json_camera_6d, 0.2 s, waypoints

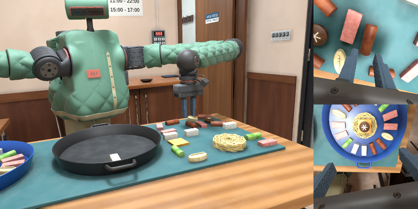R -520 -86 603, 5 98 22, -81 16 -56, 110. L 128 37 985, 5 98 21, -90 13 -41, 27. Base. Camera 313, -5 -98 -22
{"right": {"position": [-0.520, -0.086, 0.603], "rotation": [0.581, 0.151, -0.800, -0.813, 0.162, -0.560], "gripper": 0.110}, "left": {"position": [0.128, 0.037, 0.985], "rotation": [0.432, 0.174, -0.885, -0.901, 0.133, -0.413], "gripper": 0.027}, "base": [0.000, 0.000, 0.000]}

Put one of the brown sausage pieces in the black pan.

{"right": {"position": [-0.520, -0.086, 0.604], "rotation": [0.581, 0.151, -0.800, -0.813, 0.162, -0.560], "gripper": 0.110}, "left": {"position": [0.128, 0.041, 0.985], "rotation": [0.432, 0.173, -0.885, -0.901, 0.133, -0.413], "gripper": 0.027}, "base": [0.000, 0.000, 0.000]}
